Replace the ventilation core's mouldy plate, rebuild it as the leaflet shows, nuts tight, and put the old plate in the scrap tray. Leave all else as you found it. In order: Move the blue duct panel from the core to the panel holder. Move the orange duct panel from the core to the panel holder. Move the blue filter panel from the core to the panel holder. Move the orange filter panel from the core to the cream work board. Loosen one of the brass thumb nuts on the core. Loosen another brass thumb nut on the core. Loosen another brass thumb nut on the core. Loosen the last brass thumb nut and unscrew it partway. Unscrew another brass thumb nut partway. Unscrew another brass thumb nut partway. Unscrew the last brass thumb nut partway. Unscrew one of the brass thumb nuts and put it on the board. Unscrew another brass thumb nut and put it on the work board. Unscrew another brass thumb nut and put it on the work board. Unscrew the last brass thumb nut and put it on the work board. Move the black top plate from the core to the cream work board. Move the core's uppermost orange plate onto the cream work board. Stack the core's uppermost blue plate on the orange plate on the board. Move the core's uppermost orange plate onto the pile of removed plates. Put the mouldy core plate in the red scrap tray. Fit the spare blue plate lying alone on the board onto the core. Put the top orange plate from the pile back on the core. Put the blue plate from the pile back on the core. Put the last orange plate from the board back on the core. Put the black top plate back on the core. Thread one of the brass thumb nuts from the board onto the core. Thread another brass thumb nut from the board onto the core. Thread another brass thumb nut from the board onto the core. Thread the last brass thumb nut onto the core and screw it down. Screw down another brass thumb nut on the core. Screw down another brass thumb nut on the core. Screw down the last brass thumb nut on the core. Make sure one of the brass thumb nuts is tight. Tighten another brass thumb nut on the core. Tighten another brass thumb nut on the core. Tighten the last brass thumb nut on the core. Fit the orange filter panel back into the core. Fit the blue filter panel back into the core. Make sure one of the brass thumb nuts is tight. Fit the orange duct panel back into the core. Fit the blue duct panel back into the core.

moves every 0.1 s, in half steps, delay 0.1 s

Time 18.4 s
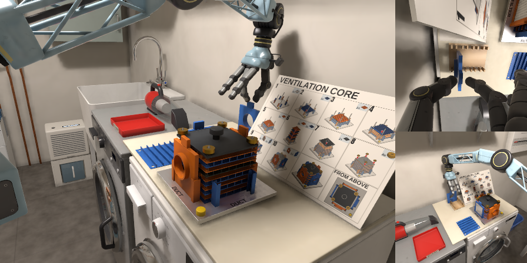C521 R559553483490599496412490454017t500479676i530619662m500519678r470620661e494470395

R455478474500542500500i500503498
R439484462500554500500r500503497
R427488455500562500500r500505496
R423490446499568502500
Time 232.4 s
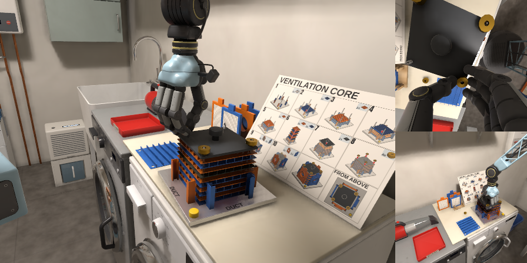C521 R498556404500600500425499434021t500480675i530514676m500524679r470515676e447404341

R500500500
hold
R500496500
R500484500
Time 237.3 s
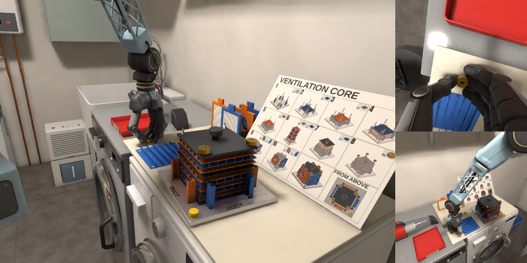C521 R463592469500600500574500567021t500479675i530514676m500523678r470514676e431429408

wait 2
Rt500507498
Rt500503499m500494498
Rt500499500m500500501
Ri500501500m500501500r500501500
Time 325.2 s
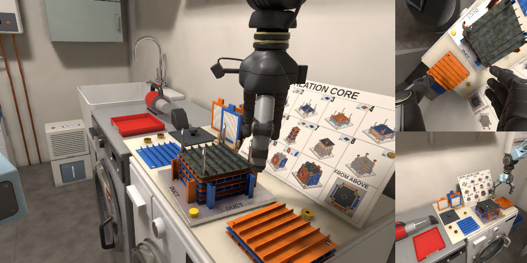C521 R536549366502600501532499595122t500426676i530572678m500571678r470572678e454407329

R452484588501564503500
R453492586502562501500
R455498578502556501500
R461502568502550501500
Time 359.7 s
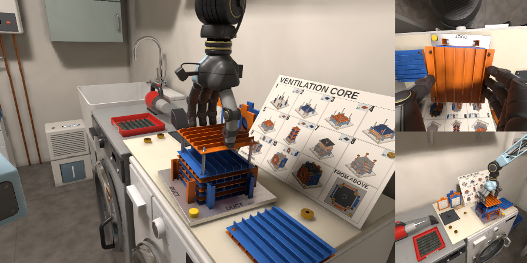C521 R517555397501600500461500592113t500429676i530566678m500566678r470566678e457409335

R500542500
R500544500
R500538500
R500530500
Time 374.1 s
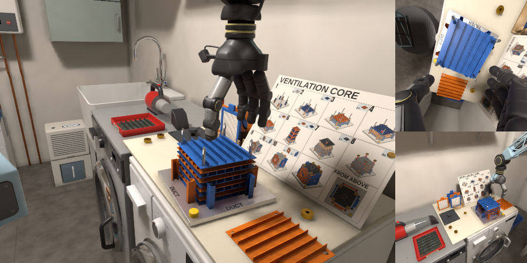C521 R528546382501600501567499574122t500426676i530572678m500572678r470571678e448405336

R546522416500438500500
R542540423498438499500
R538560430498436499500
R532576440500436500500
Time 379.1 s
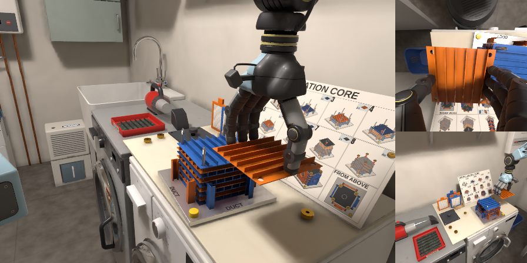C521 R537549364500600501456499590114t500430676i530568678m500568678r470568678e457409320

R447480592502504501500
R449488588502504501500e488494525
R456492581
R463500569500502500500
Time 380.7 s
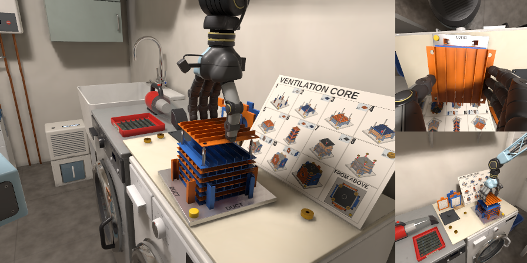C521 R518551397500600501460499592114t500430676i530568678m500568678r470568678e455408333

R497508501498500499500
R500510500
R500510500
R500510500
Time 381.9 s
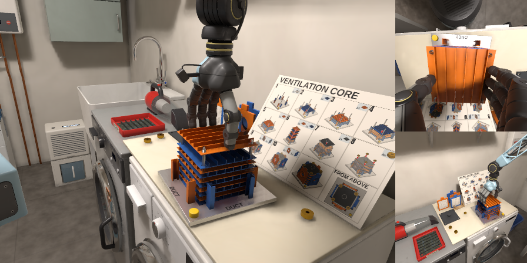C521 R518557397500600500460500592114t500430676i530568678m500568678r470568678e458409335

R500524500
R499512502
R500504500
hold
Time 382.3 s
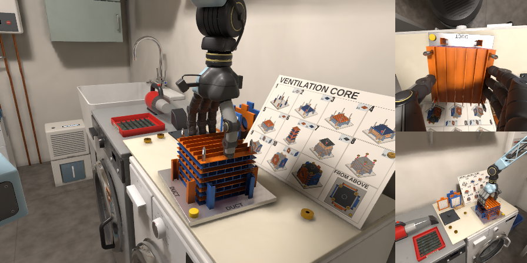C521 R518561397500600500460500592114t500430676i530568678m500568678r470568678e461411336

hold
Ri500492501
Rt500511501i500494501m500495501r500495501
Rt500502500i500499500m500500501r500500501
Rt500497500i500503500m500503500r500503500
Rt500495500i500503500
Rt500495499i500503500m500504499r500503499
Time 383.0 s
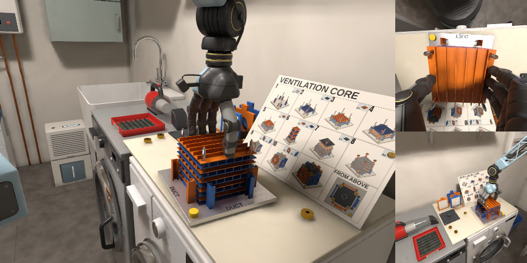C521 R518561397500600500460500592116t500430676i530569678m500569679r470569679e461411336

R500498500t500496499m500502499
R500488500t500497499
R500476500t500499500
R500470500t500501500
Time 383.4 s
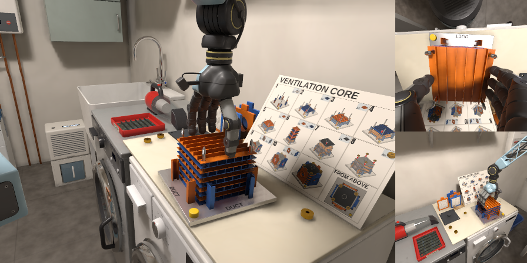C521 R518559397500600500460500592123t500425676i530571678m500572678r470572678e460411336

R499474502t500501500
R499484502
hold
hold
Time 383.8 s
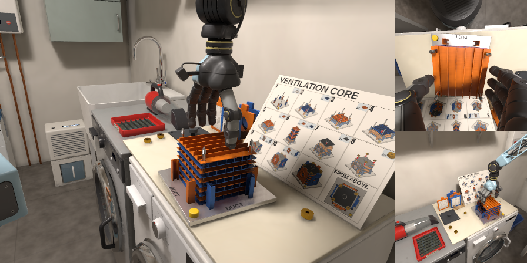C521 R517555397501600500460500592122t500426676i530571678m500572678r470572678e457409335

hold
R501494498t500504500i500497500m500495500r500496500
R500486500t500507500i500493500m500492500r500493500
R500474500t500510500i500490500m500489500r500490500
R500466504t500510500i500489500m500489500r500489500
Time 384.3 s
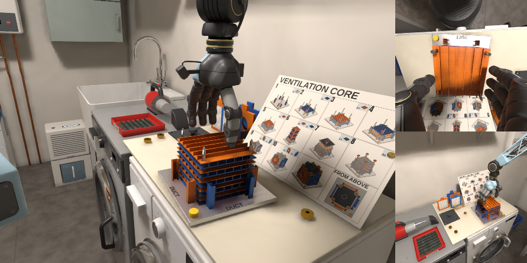C521 R518554397500600500460500592115t500429676i530569678m500568678r470568678e456408335

R496468519t500508500i500489500m500489500r500488500
R493478540500498500500t500506500i500489500m500489500r500488500
R492488562502498501500t500506500i500489500m500489500r500489500
R490492577502498501500t500507500i500488500m500488500r500489500
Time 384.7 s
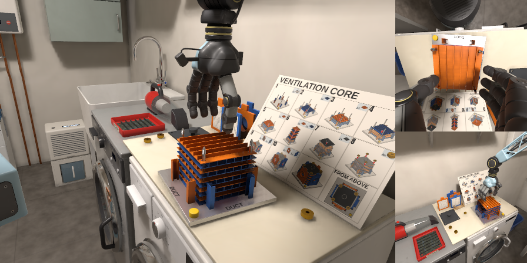C521 R517547401501600500460500592093t500438676i530555678m500554678r470555678e453407335

R488496592502498501500t500509500i500488500m500488500r500489500
R487500603502496501500t500509500i500488500m500488500r500488500e538522538
R486506608503496502500t500510500i500489500m500489500r500488500
R487508606t500511500i500495500m500496500r500495500
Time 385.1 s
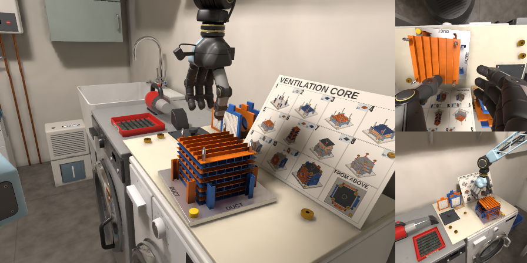C521 R514546420500600501458499591070t500447676i530541678m500540678r470541678e459411343

R486518605504498500500t500512500i500495500m500496500r500495500
R485530602504496500500t500512500
R488544597t500501500i500498500m500499500r500499500
R489550595502498501500t500505499i500495499m500495500r500495500
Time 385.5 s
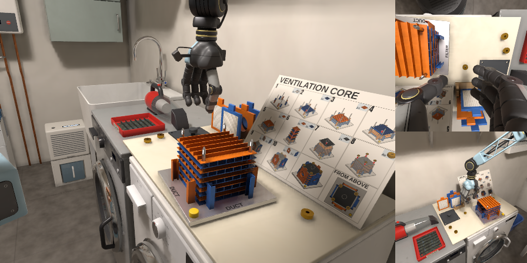C521 R511550443499600503456497590052t500459676i530534678m500534678r470534678e467418355

R487554594504498500500t500502500i500499500m500499500r500499500
R488554592504496500500t500505500
R488554588504496500500t500502500i500499500m500500501r500501500
R489554586t500507498i500496499m500497499r500497499
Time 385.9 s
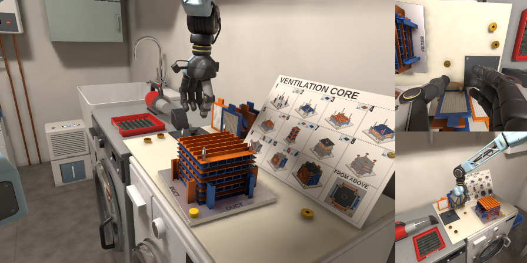C521 R508562463497600504454495589046t500462676i530532678m500532678r470532678e475429370

R490550577504498500500t500502500i500501500m500501500r500501500
R491546567m500501500
R494542554503498499500
R496538544503498499500
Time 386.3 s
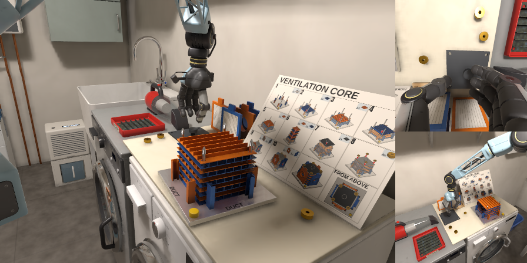C521 R506573480496600505453493588042t500466675i530531678m500532678r470532678e479440384

R498532524
R499528506
R500516500
hold
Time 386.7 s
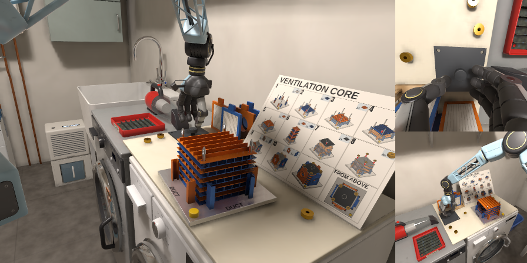C521 R505580486496600506452493587043t500465676i530533678m500532678r470533678e480446390

hold
hold
hold
R501518498e512512500
R501534498
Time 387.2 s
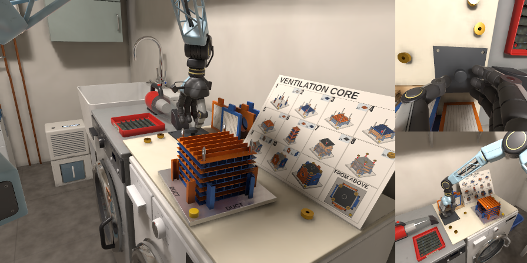C521 R505581486496600507452493587043t500465676i530533678m500532678r470533678e481446390

R501540498502500501500
R497528501
R498516499
hold
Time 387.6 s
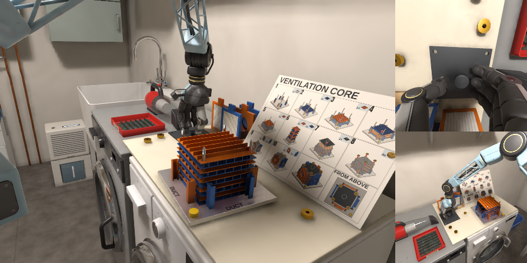C521 R505588486496600507452492587043t500465676i530533678m500532678r470533678e483450391

hold
hold
hold
Rt500501500i500499500m500499500r500499500
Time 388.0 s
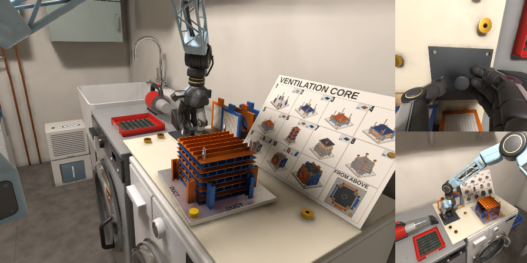C521 R505588486496600507452492587043t500465676i530533678m500532678r470533678e483450391

Rt500505500i500495500m500495500r500495500
Rt500508500i500492500m500492500r500492500
Rt500510500i500489500m500489500r500489500
Rt500501500i500500499m500499500r500501500
Rt500504498i500500499m500498498r500500499
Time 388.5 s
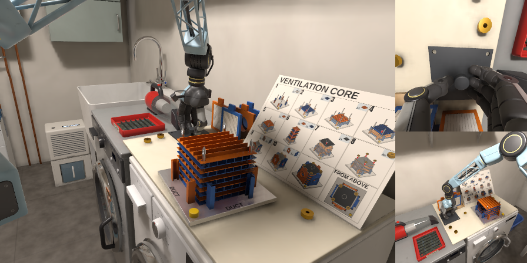C521 R505588486496600507452492587032t500472676i530525678m500527678r470525678e483450391

Rt500511495i500498498m500494497r500498498
Rt500516494i500494498m500491497r500493498
Rt500514495m500490497
Rt500514496i500494499m500487497r500494499
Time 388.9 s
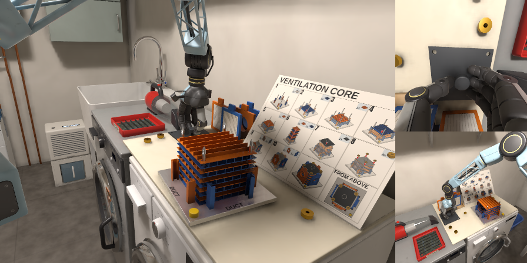C521 R505589486496600507452492587030t500475674i530523676m500528678r470523676e483451391

Rm500485497
Rt500513496i500496500m500484496r500497499
Rt500513496i500497500m500482496r500497500
Rt500514496
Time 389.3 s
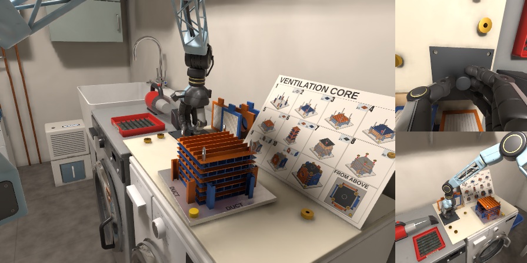C521 R505588486496600507452491587029t500477674i530517675m500529678r470517675e483450391

Rt500514495i500498500r500498500
hold
Rt500515495i500498500m500480495r500498500
hold
R500496500
R500480500
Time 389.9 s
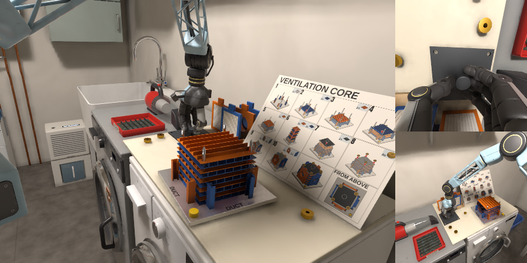C521 R505588486496600508452491587029t500477675i530513675m500529679r470514675e483450391

R500462500t500516494i500499499m500479494r500498499
R500446500
R499438497i500499500m500477494
R501442487
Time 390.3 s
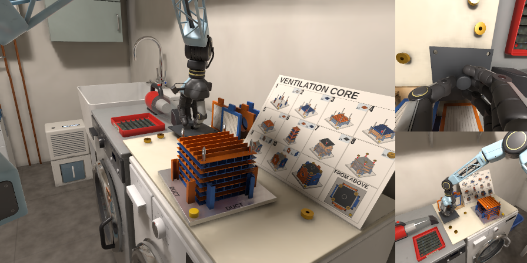C521 R505580486496600507452492587029t500478675i530512674m500530680r470512675e482447389

R504450470
R508452449500502500500
R510448434
R510444423499504502500t500513495m500476492
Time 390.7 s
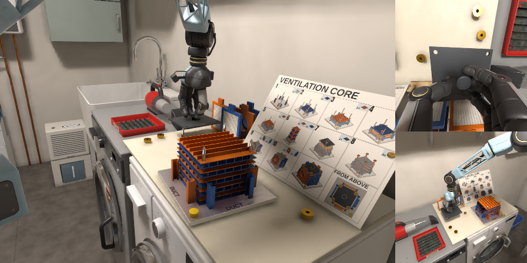C521 R506569478497600508453492588029t500478675i530512675m500530680r470512675e479439382

R512442415
R513444410499502502500t500513496m500477493r500500501
R512444408498502499500
R512444408498504499500
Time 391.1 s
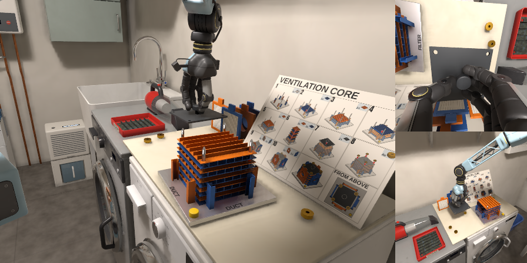C521 R509557460496600508455491589029t500478675i530512675m500530680r470512675e475427366

R514446409t500512496i500501501m500479494r500501500
R515450407499502502500t500510496m500481494
R514456404499502502500t500509497i500502501m500482495r500502501
R514464400499502502500t500508497r500502501e465468433
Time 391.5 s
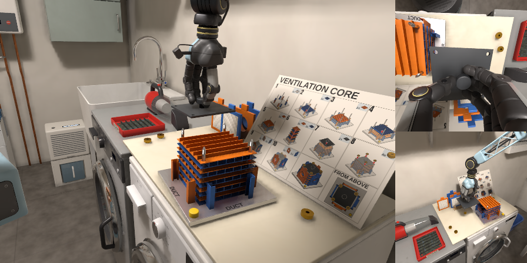C521 R512546440497600508456492590029t500478676i530513676m500530680r470513675e466416351

R513474397499504502500m500481494e467474437
R514484395i500501500
R514488400499502502500m500481494r500501500
R514490409497502501500t500510497m500481494
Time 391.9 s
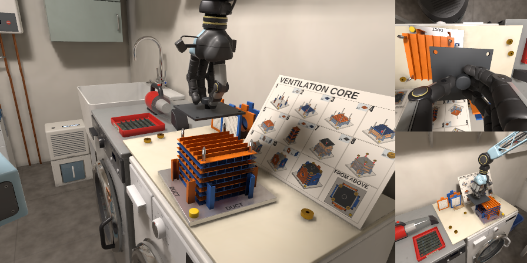C521 R515541418497600508458491590029t500477676i530514676m500529680r470514676e458409338

R513492417t500511497i500499500m500480494r500499500
R509498429499502502500t500512496
R509504441t500513496m500480494
R507514456498502499500
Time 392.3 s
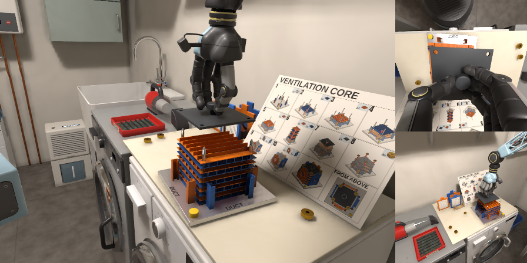C521 R517540401497600508460491591029t500476676i530514676m500529680r470514676e451406330

R504522472498502499500t500511496m500483495
R500526488t500510497i500501500r500501500
R500526496t500509497
R500516500m500484495
